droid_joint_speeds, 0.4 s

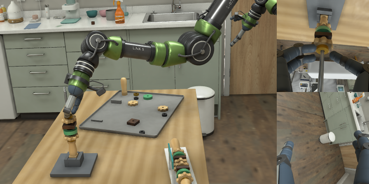R joints 6 -15 135 19 -97 30, 496 -230 241, 83 -12 -54, 38 -58 72, 126, tips 0 -75 146, 12 74 147, -12 74 147. L joints 67 30 75 -30 -71 -102, 318 854 189, 29 29 -91, -70 71 0, 25, tips 0 21 129, 12 -21 131, -12 -21 131. Torso joints 753. Base. Camera -695 1393 675, 72 -59 -35, -65 -76 -6

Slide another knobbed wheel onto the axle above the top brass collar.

[0.00, 0.00, 0.00, 0.00, 0.00, 0.00, 0.00, 0.000, 0.000, 0.000, 0.000, 0.000, 0.000, 0.000, 0.000, 0.000, 0.03, -0.13, 0.29, 0.04, -0.12, -0.11, 0.78, 0.000, 0.003, 0.003, 0.000, -0.003, 0.000, 0.000, 0.000, 0.000, 0.000, 0.000, 0.000, 0.000]
